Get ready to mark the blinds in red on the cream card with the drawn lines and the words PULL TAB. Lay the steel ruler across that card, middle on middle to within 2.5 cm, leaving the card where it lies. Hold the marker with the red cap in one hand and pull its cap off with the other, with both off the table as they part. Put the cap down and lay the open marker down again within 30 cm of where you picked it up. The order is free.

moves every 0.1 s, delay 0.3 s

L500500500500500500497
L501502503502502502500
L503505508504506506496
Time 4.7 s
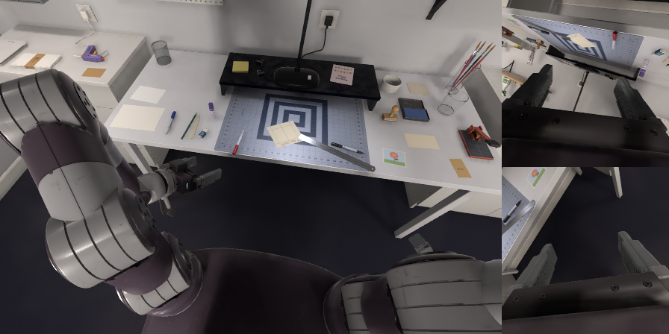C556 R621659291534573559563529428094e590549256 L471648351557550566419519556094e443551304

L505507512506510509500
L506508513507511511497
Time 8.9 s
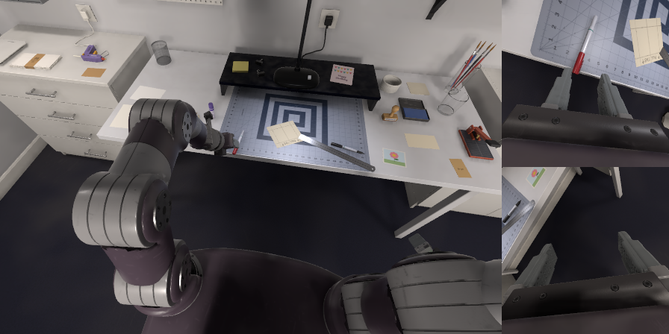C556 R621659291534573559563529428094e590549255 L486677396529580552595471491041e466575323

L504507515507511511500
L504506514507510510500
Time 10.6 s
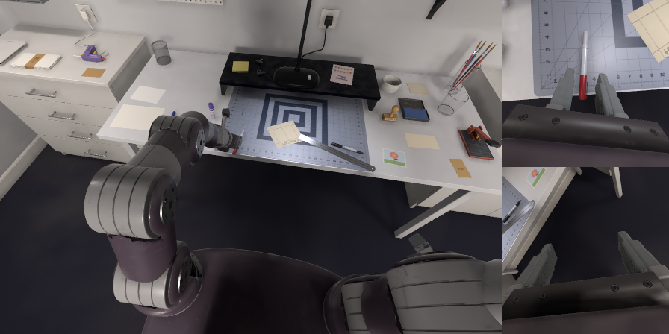C556 R621659291534573559563529428094e590549255 L488682406523578558593500463034e470587324

R481497534501484496496 L500520498
R479497536501482496500 L500518499
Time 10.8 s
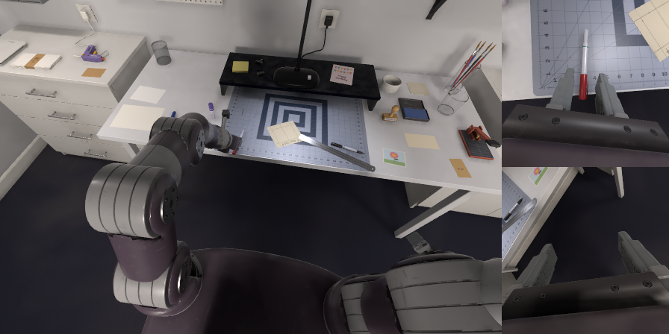C556 R620658293532573560566529430094e590549256 L488684406523578558593500463034e470588324

R479497535501482496497 L500513499500500501494
R480496534501482496500
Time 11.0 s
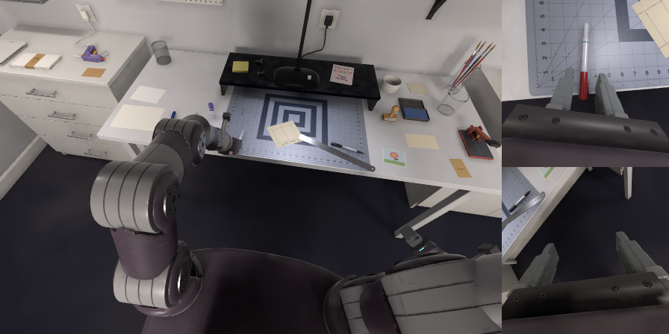C556 R618658298530572562571527435088e589548259 L489687405523579557593500463034e470590326

R481496533501481495496 L499501499500500500472
R482497532501481495500
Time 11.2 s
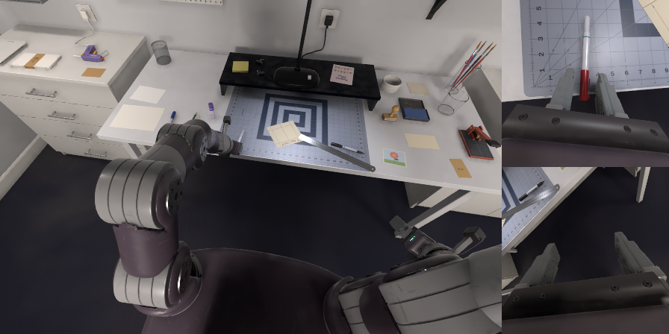C556 R612658307522571567581525447081e588549263 L489692405523579556593500462032e470594326

R482497531501482496497 L500498499
R481497531501482496500 L502490499
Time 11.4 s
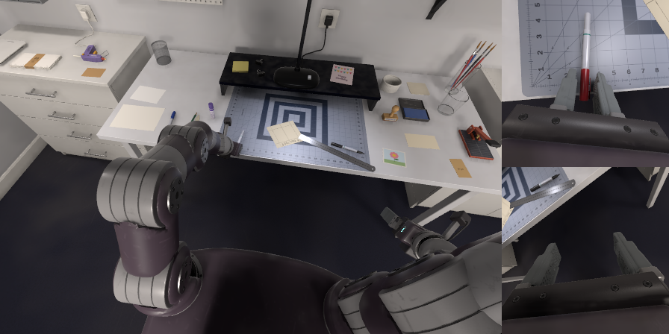C556 R608657315515571569588522459077e586549267 L489693405523579556593500462016e470595326

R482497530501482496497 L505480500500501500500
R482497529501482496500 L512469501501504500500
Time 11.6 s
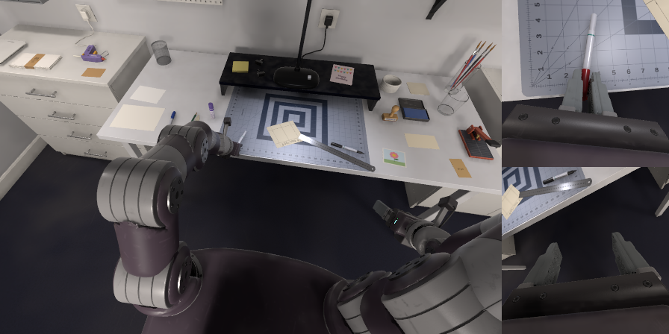C556 R605657320510570571593519468077e586549271 L489693405523579556593500462014e470595326

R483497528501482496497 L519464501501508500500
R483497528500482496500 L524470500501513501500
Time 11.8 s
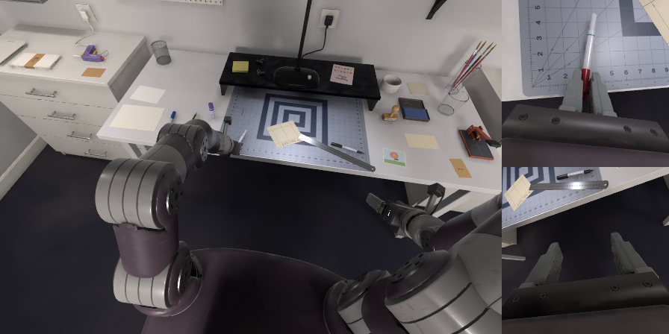C556 R600656329501570572597516484071e585550274 L489690405523579556593500462014e470594326

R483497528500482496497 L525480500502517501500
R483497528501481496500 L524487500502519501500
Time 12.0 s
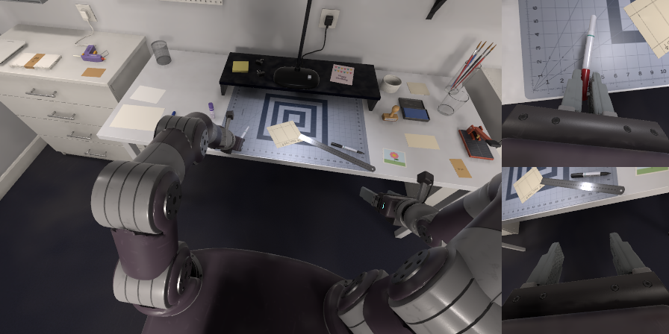C556 R596656335493570571599513497068e584550278 L493683405525579556591501459015e471589326

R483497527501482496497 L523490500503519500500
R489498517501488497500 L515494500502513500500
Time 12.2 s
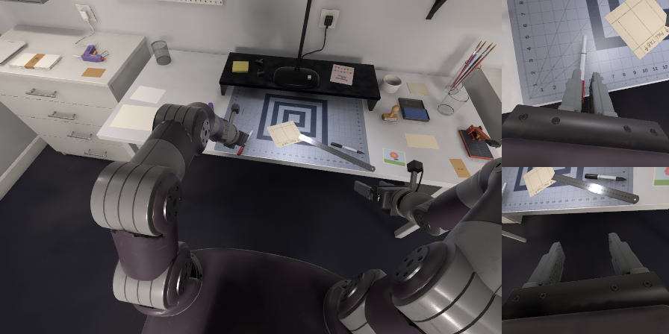C556 R593656342486570570599510510065e584551282 L498678406530579554586502449007e472582327

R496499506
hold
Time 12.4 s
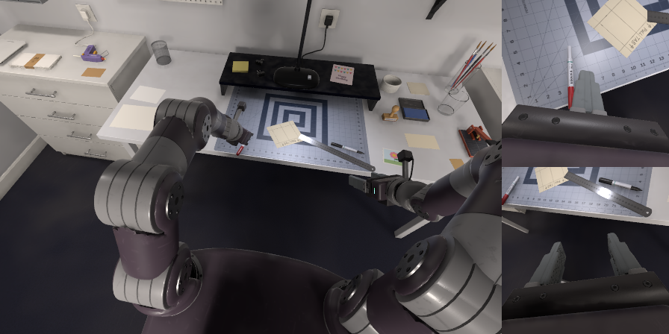C556 R589655348479571568597507524062e584551285 L503675406536578551578504438000e473580328

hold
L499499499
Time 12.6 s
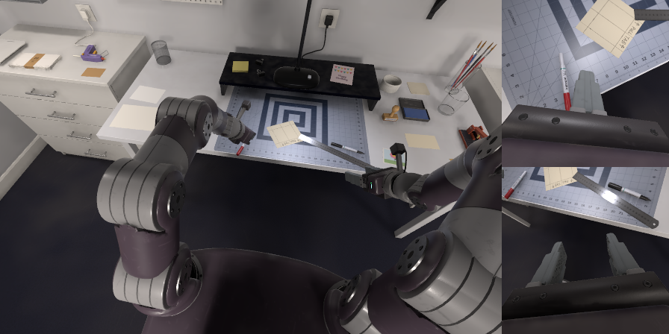C556 R587655350476571566595505530062e583552288 L506675406540578549573505432000e474580329

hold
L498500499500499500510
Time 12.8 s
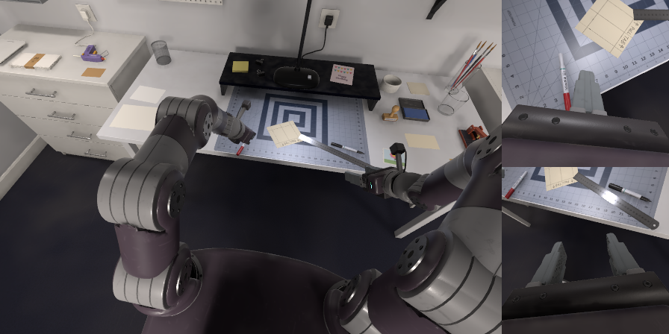C556 R587655351475571566595505530062e583552289 L506674406540578549573505432000e474580329

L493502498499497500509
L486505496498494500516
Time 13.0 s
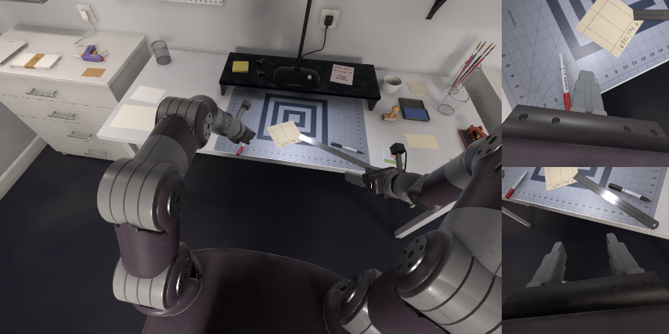C556 R587655351475571566595505530062e583552289 L506674406540578549573505432000e474580329

L477509493497490500500
L473511491496488499509
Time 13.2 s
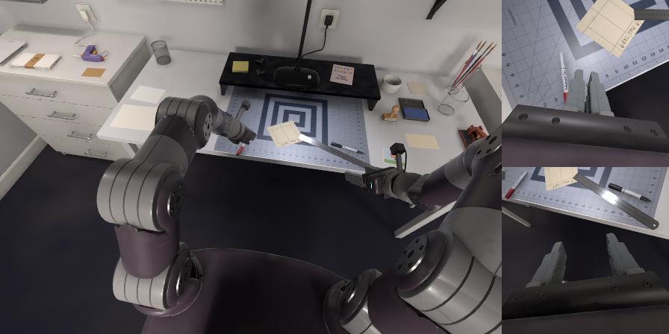C556 R587655351475571566595505530062e583552288 L505675406540578549574505433010e474580329

L477509493496490499500
L483507495497493500500
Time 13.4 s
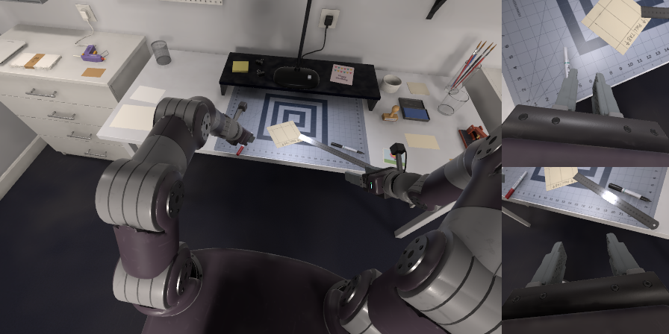C556 R587655351475570566595505530062e583552288 L501676405537579549577503437026e473580329

hold
hold
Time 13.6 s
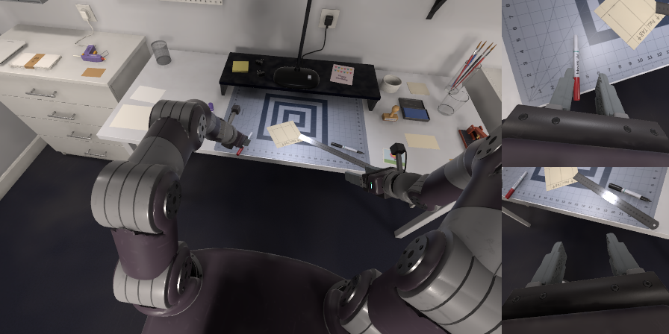C556 R587655351475570566595505530062e584552289 L496679403533580550583501444034e471581328

L500499499
hold
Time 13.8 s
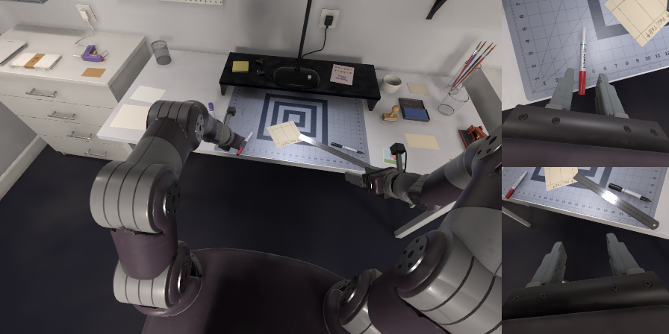C556 R587655351475570566595505530062e584552289 L493680402531581550585500447034e470581328

L499499499
R499499499500500500478
L500504500
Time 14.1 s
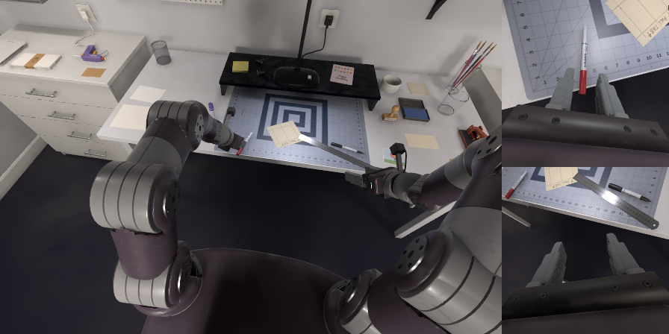C556 R587655351475570566595505530062e583552289 L493680402531581550585500447034e470581328

L501511501
L502518501
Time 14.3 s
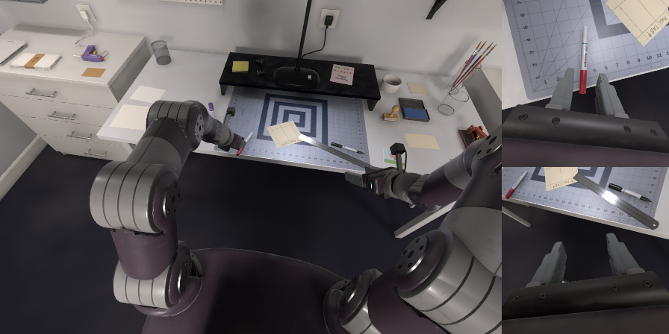C556 R587655351475570566595505530061e584552289 L493680402531581550585500447034e470581328

L502523501
L501522501500501500500
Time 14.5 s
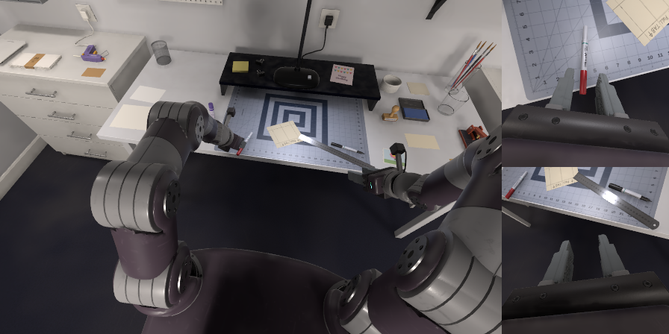C556 R587655351475571566595505530040e583552289 L493682403531581550585500447034e470582328

L500517500
L500509499501500500500
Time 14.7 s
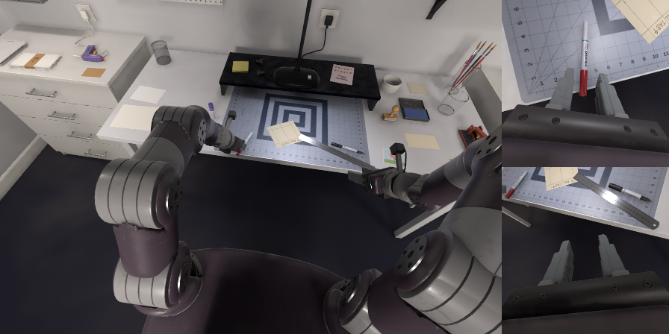C556 R587655351475571566595505530040e583552289 L493686403531581550585500447034e470585329

R500499499 L500503499
hold
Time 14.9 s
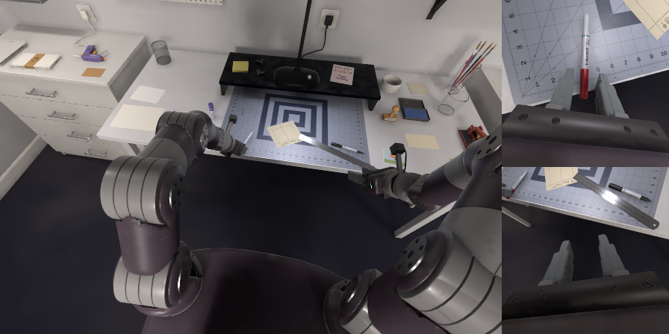C556 R587655351475571566595505530040e583552288 L494691403531581549584500446034e470590330

L499500499500500500493
hold
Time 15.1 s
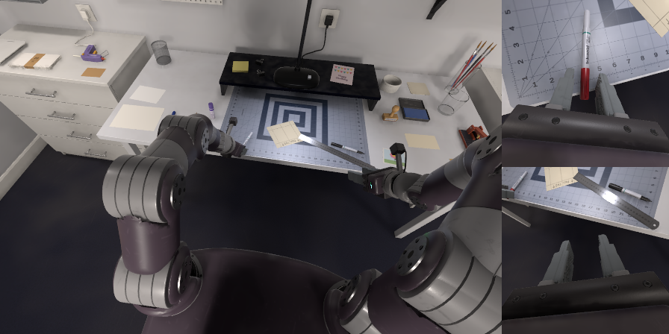C556 R587655351475571566595505530040e583552288 L494693403531581550584500446034e470593330

L499500499500500500472
R496500504500497499500
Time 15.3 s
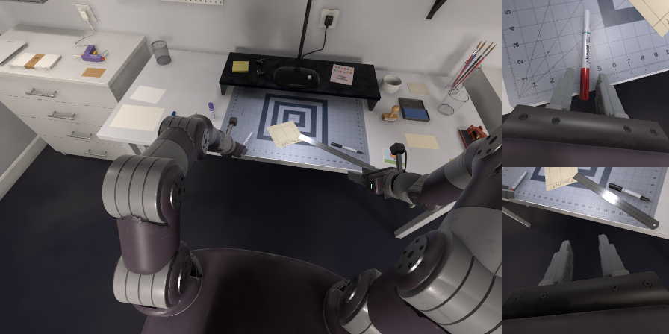C556 R587655351475571566595505530040e584552289 L494693403531581550584500446034e470593330

R491501510501492498500
R487502517502488497500 L501494500
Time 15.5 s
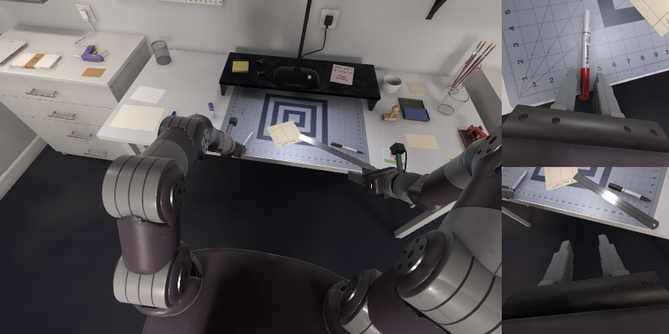C556 R587655351475571566595505530040e583552289 L494693403531581550584500446014e470593330

R484503521502485496500 L503486500
R483502523502483496500 L509475500500502500500
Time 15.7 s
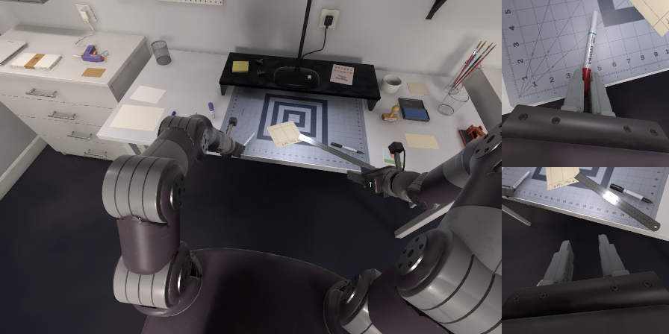C556 R586655352474571566594504534040e583552289 L494693403531581550584500446012e470593330

R482502522502482496500 L516467498500507500500
R482503522503482496500 L522470497500512500500
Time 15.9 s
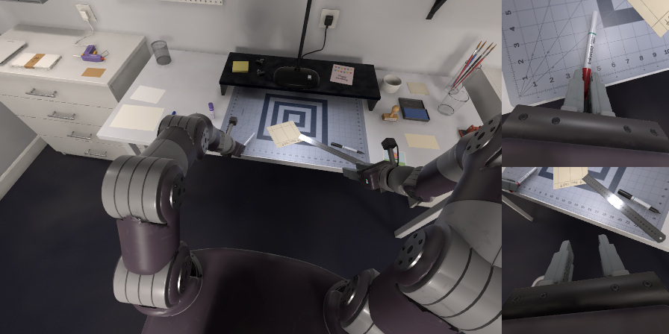C556 R583656356469571564590501543040e583554292 L494691403531581550584500447012e470592330

R483503522503482496500 L525480497500516499500
R483503521502482496500 L526489498500518499500
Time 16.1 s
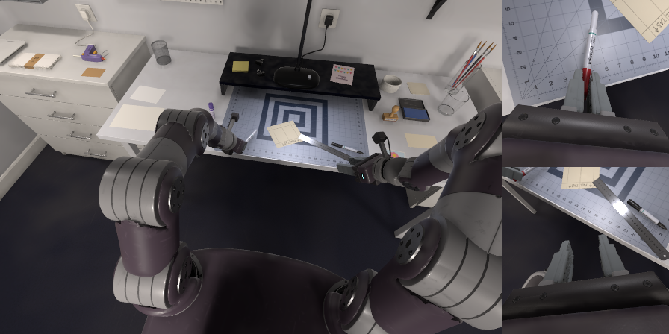C556 R580657360465571561586499552040e583555296 L495688403532581550584500446012e471588330

R483503521502482496500 L525493497500519500500
R483503521502482496500 L524495496500519500500
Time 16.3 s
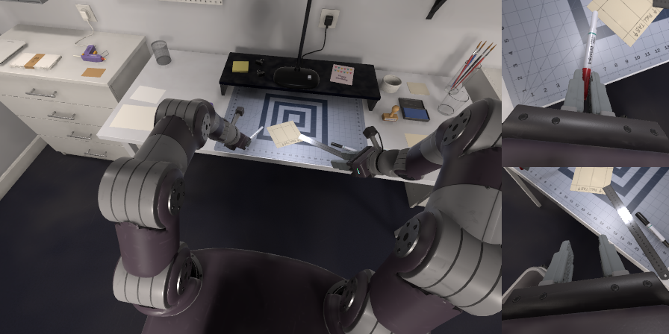C556 R575658366457571556576494565040e583558300 L501680403537581546577501437012e472582330

R484503521503483496500 L523495496499518499500
R484503521503483496500 L522495497499518499500
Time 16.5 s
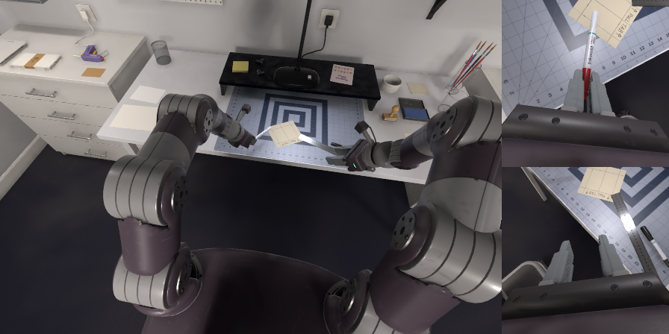C556 R572659371452572550566491575040e582560304 L507678403543581540568501427012e474581332

R484503521502483496500 L522495497500519499500
R484503521502482496500 L523495496501519499500
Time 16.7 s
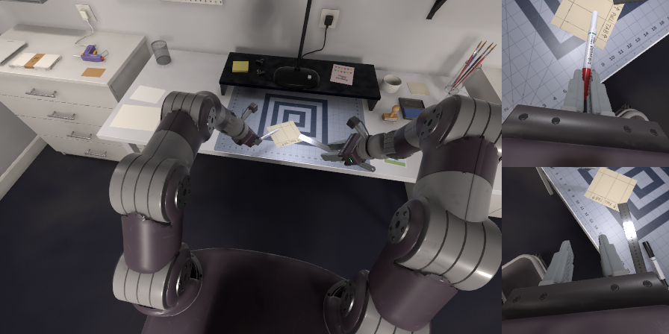C556 R568660376448573544555488583040e581563309 L512677402548581534557501418012e475581333

R484503522503482496500 L523494496500518500500
R484504522503483496500 L522494496500518500500
